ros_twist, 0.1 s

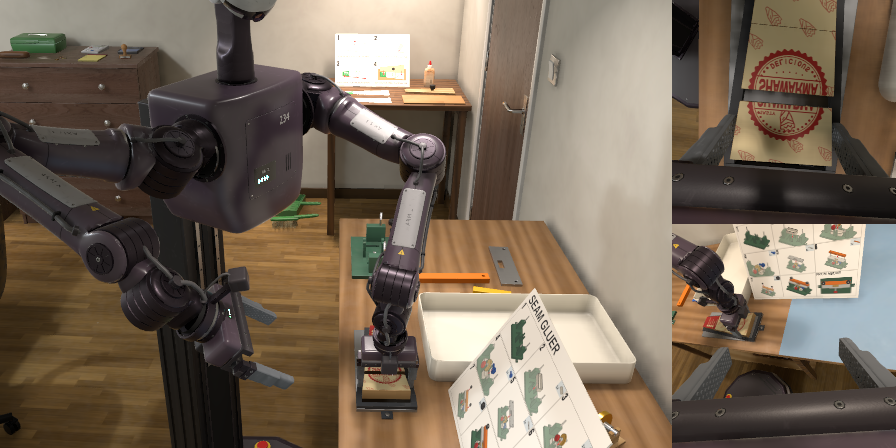R 384 -359 1149, 39 66 -64, 70 -66 -25, 110. L 385 31 815, -12 20 -97, 86 50 -1, 96. Base. Camera 860 -1002 1740, -45 78 -44, 86 51 1

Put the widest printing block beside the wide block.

right_twist: {linear: {x: 0.000, y: 0.000, z: 0.000}, angular: {x: 0.00, y: 0.00, z: 0.00}}
right_gripper: {position: 0.110}
left_twist: {linear: {x: -0.013, y: 0.021, z: -0.006}, angular: {x: 0.22, y: 0.14, z: 0.00}}
left_gripper: {position: 0.083}
cmd_vel: {linear: {x: 0.000, y: 0.000}, angular: {z: 0.00}}
